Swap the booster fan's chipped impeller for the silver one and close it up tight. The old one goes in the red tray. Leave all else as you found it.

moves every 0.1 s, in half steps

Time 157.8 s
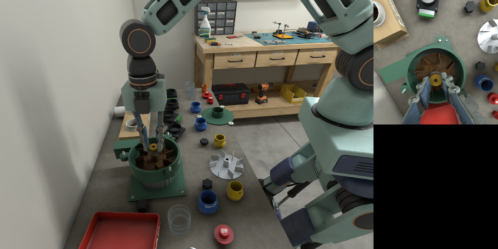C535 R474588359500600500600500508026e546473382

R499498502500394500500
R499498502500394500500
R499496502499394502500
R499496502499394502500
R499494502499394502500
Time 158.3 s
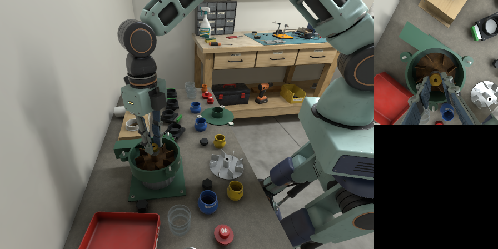C535 R474588359500600501555499583026e545477390

R497494501499392502500
R500494500499394502500
R501500498498418499500
R500500500498460499500
R500500500500490500500
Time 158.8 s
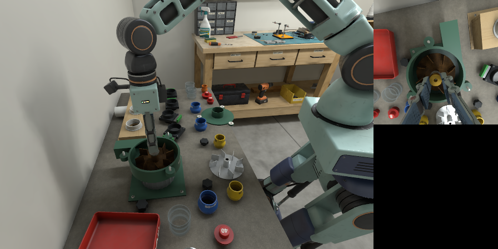C535 R474587359500600500479500598026e544480397

hold
R501500498
R503490504500510500500
R512474513500524500500
R524470528500546500500
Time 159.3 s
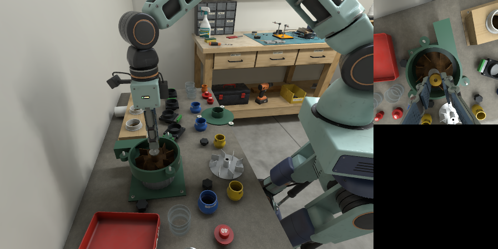C535 R476584361499600500493500600026e546478397

R540476545501574498500
R547488553499590497500
R551496559499596497500
R553500560501598498500
R551500559501596498500
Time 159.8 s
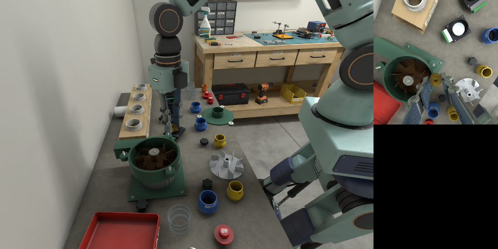C535 R489582376500600500571500570026e560466396

R550506556501596498500
R547520555501598498500
R537538543501596498500
R526558529501596498500
R516570517501596498500
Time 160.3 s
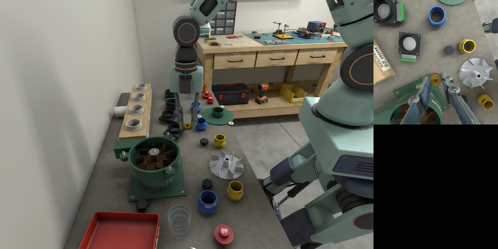C535 R499592387500600500599500485026e564462393

R510576512501598498500
R507578508501584498500
R504580504502558501500
R504574502502532501500
R502558501502512501500
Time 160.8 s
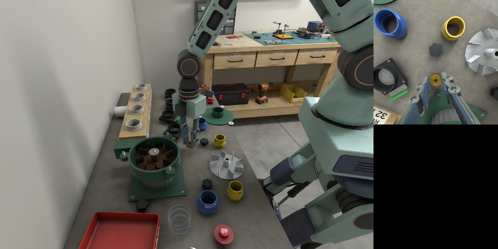C535 R501613389501600500575499434026e552470391

R500542500
R500526500499500502500
R498514499
R498508499500500500500
hold
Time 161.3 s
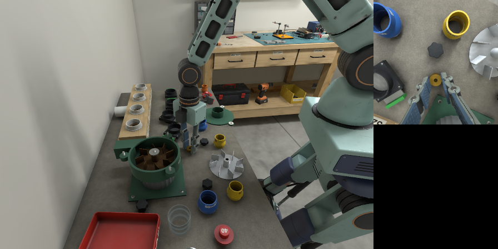C535 R501617389500600500575500434026e548474391

hold
R500508500500500500518
hold
hold
hold
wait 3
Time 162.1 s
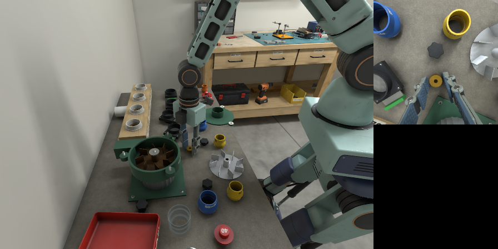C535 R501619389500600500575500434041e547474391

hold
R500486500
R500464500
R498438499499504502500
R496414498500512500500
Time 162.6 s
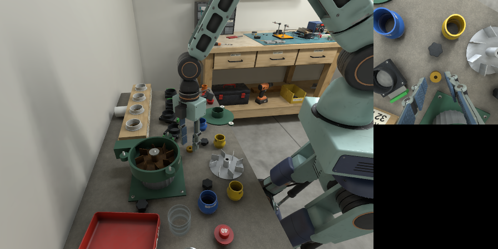C535 R501611389500600500574500433044e552470390

R496400496500522500500
R490398488498530499500
R479410476499536497500
R460428455499538497500
R445454437501538498500
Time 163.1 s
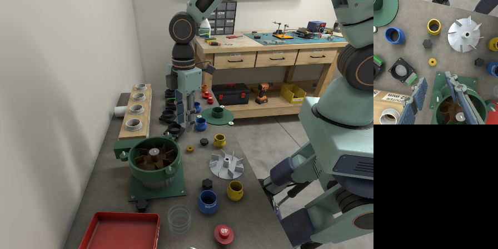C535 R496586383500600500552500415044e563460383

R435480425501536498500
R432496421498536499500
R434500422500538500500
R444498434500538500500
R455498446499536502500
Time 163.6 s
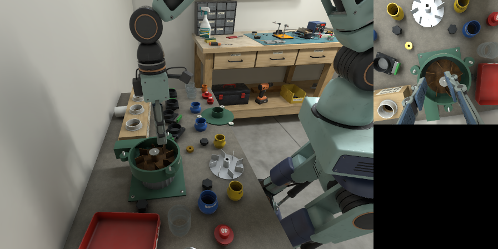C535 R478583363501600500519500402044e552467373

R471500468499528502500
R488500487
R496500498499504502500
hold
hold
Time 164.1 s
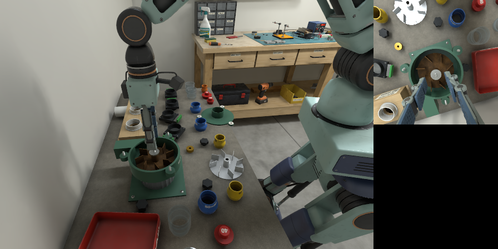C535 R474583359500600500506500400044e549469370

R500518500
R498534499
R497540501
R499536502
R500526500
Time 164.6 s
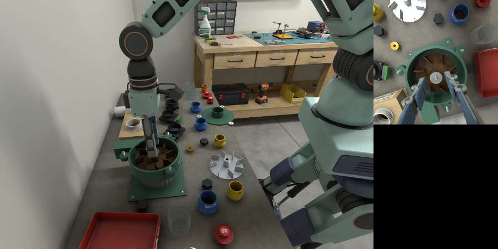C535 R474590359500600500506500400044e546471370

R500514500
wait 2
R500500500
hold
R500502500500500500460
R500500500500500500460
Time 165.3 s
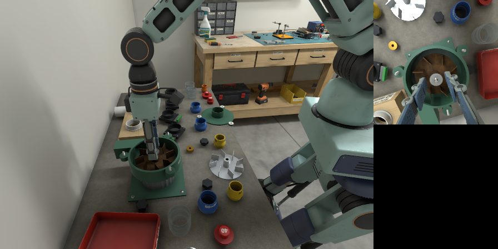C535 R474592359500600500506500400044e545472370

R500500500500500500460
R500500500500500500463
hold
hold
R500496500
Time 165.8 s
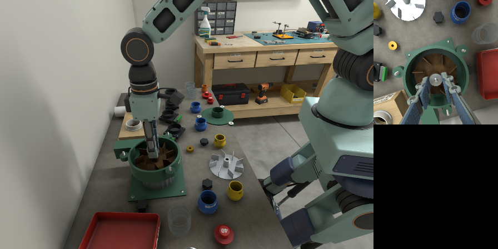C535 R474592359500600500506500400028e545472370

R504478502
R512458504
R543460508
R574472512
R593484515
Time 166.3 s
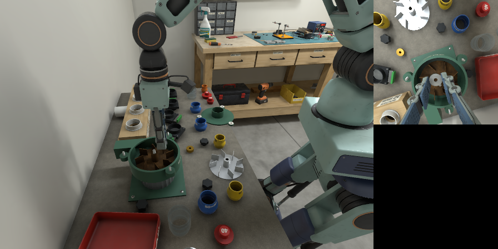C535 R483585361499600500506500400028e555464371

R598498518
R589526515
R574554512
R549580509
R527594504
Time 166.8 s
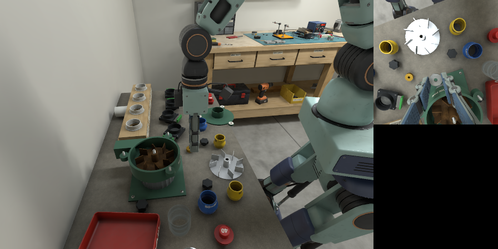C535 R505595365500600500506500400028e562459372

R513598502
R506592501
R502574501
R500554500
R500534500
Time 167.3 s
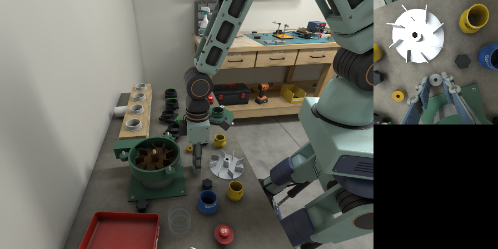C535 R506617365500600500506500400028e548470371

R500522500
hold
R500506500
hold
hold
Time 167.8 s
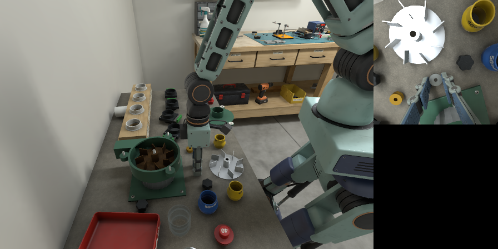C535 R506619365500600500506500400028e546471371

R500506500500500500516
hold
hold
hold
R500494500498500499497e505496512
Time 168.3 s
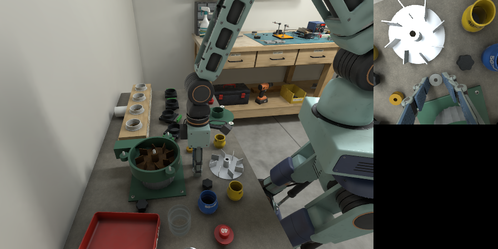C535 R506619365500600500506500400042e546471370

R500472500e520484514
R500444500500500500500e538466508
R500420500
R496410500500500500490
R489404499
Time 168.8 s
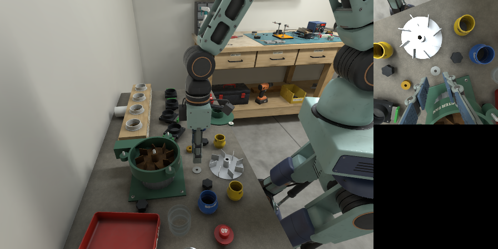C535 R506603365499600500506500400036e557462373

R478404496
R462412492
R441438488
R418470486
R406494482
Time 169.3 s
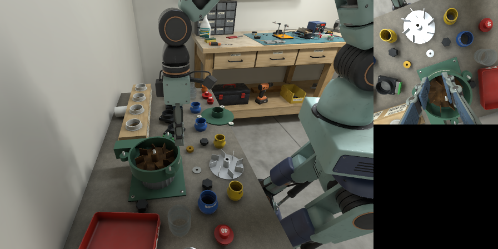C535 R490584362500600500506500400032e561460372

R403504483
R420510485
R443514489
R467512495
R486506497
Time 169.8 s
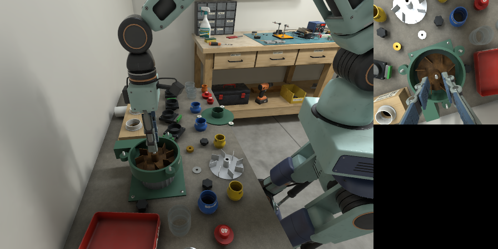C535 R474586359500600500506500400032e548470371

hold
hold
R500520500
R498540499
R500546500
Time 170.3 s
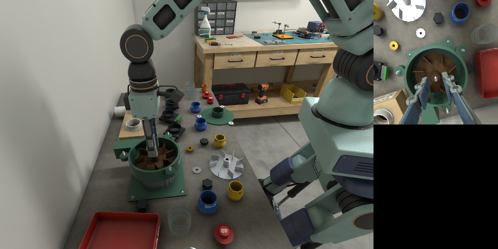C535 R474592359500600500506500400032e546472371

R500538500
R500522500
hold
hold
hold
R502500501500500500468
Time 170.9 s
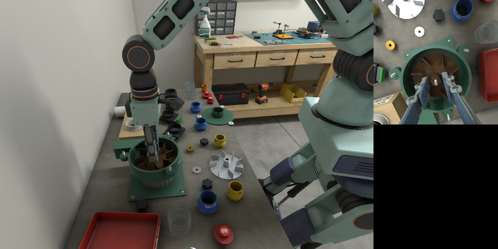C535 R474596359500600500506500400032e544474371

hold
R500500500
hold
hold
hold
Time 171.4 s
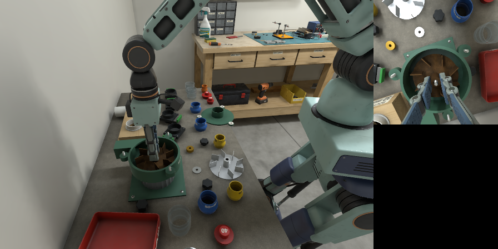C535 R474596359500600500506500400021e544474371

R500486500
R500462500
R497438492
R495422479
R487432449
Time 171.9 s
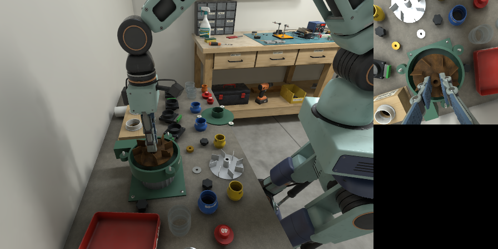C535 R474584358500600502506502400021e548470369

R481460408
R479486394
R478498388
R478502391
R478504391
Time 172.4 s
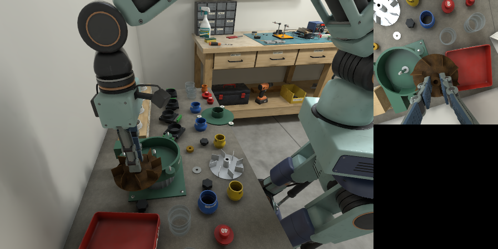C535 R468579330500600501506501400021e544475357

R478512393
R478528395
R481550412
R487570433
R492574458497500501500
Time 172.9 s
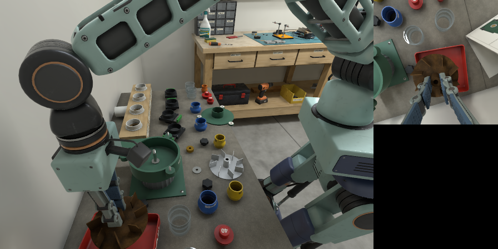C535 R463587306500600501506501400021e536490343

R495564479
R497542496
R499518502
R502502501500500500500
R500498500
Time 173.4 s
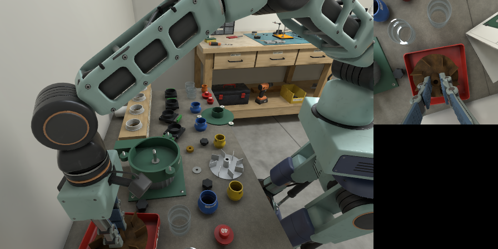C535 R462600302500600500506500400021e533495341

hold
hold
R496512503
R492526503
R493542501
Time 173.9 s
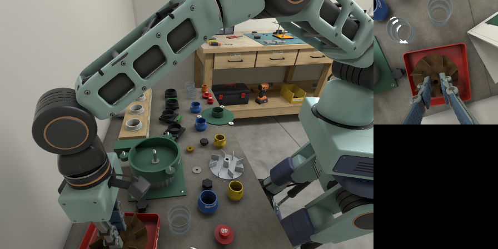C535 R461602303500600500506500400021e532498341

R497548501
R500544500
R500534500
R500524500
R500516500
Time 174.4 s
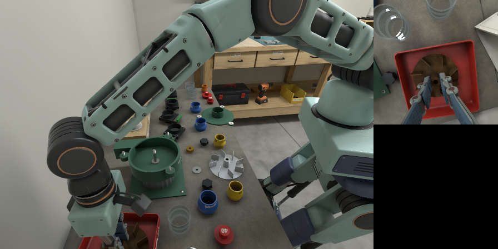C535 R461613303500600500506500400021e530504340

R500508500
hold
hold
R500508500500500500511
hold
hold
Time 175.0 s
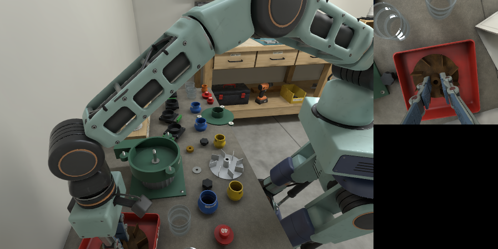C535 R461614303500600500506500400028e530504339

hold
R502486501
R502464501
R504436502
R509414509
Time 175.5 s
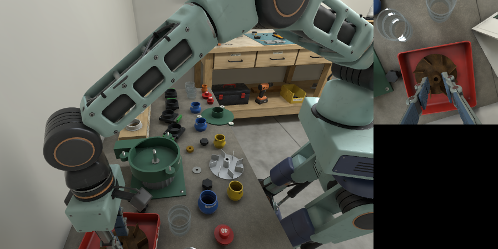C535 R461607303500600500506500400032e531499340

R523408521
R538410535
R554426549
R567448563
R574472571
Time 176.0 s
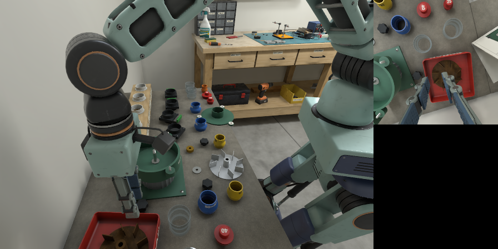C535 R473586314499600500506500400032e544477349

R577488574
R579496575
R581498576
R579498575
R577500574
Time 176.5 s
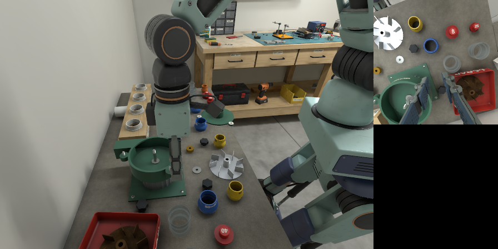C535 R495584334499600499506499400032e560461360

R579500575
R580500573
R580502573
R579506575
R577516574
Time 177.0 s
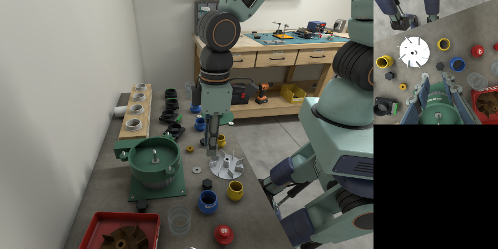C535 R517585355499600499506499400032e577452368

R572530570
R564552561
R548570546
R530574529
R514564512
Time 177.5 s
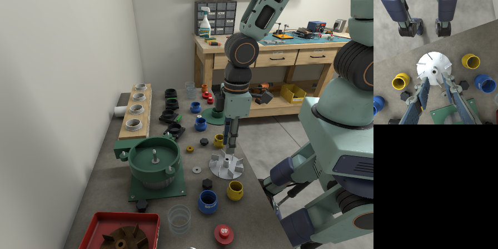C535 R532599369500600499506499400032e575453372

R505542503502500501500
R502518501
hold
hold
hold
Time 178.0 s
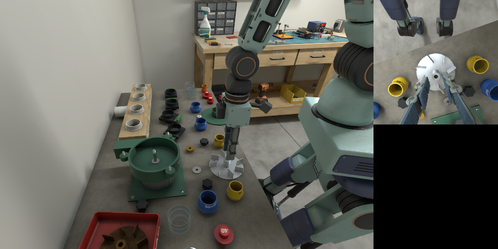C535 R532605369500600500506500400032e569455372

R497520501
R496540500
R496544500
R497536501
R500520500
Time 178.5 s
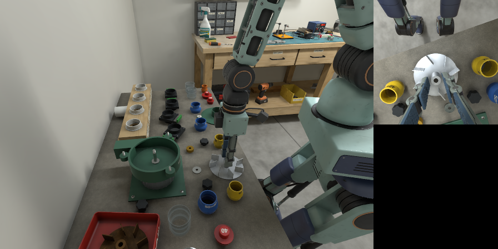C535 R532614369500600500506500400032e560461372

hold
hold
hold
R500500500500500500468
hold
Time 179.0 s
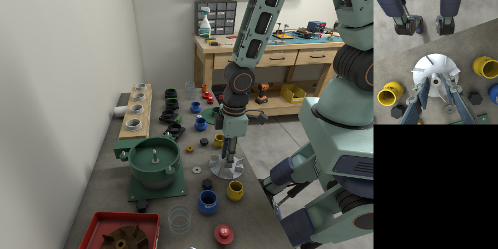C535 R532614369500600500506500400030e559461372

hold
hold
hold
hold
R500496500
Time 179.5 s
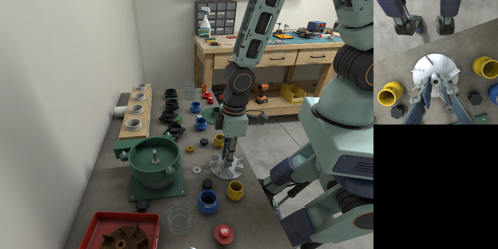C535 R532614369500600500506500400021e559461372

R500478500
R498456499
R496432500
R494416499
R482410496
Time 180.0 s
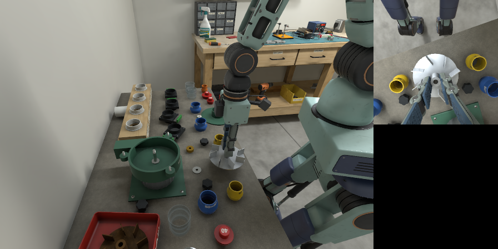C535 R531603369500600500506500400021e573454372

R467410495
R446420491
R430434488
R416456485
R408474483
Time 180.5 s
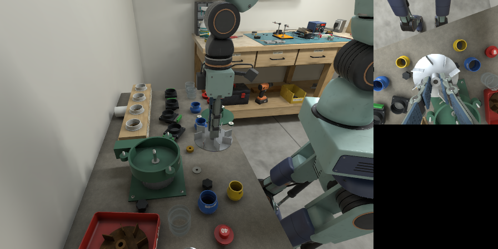C535 R516581367500600500506500400021e580451371

R402486482
R400494481
R400498481e430536505
R402500482
R408502483
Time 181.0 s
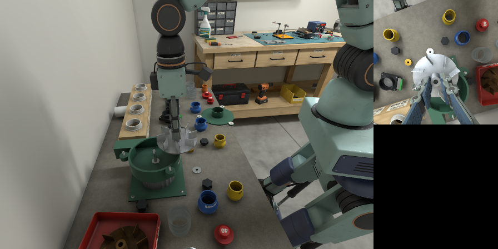C535 R489579362501600500506500400021e560460371

R416506485
R436516488
R462522495
R484514496
hold
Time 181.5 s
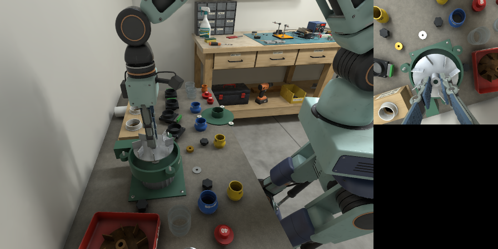C535 R474583359500600500506500400021e549469370

R500498500
hold
R500500500
R500504500
R500510500
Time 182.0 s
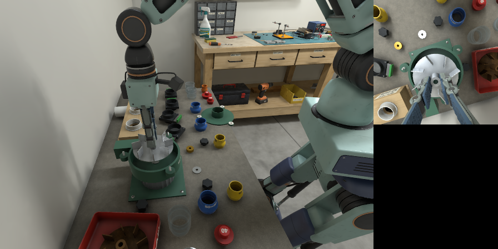C535 R474583359500600500506500400021e549469370

R500514500
R500516500
R502522501
R500528500
R500532500
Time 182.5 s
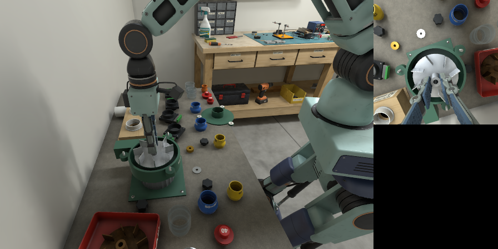C535 R474589359500600500506500400021e547471370

R499532502500500500500
R500532500
R500528500
R500516500
hold
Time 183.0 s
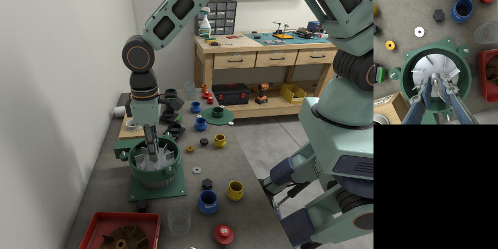C535 R474596359500600500506500400021e544474370

hold
R500504500500500500511
hold
R500502500
hold
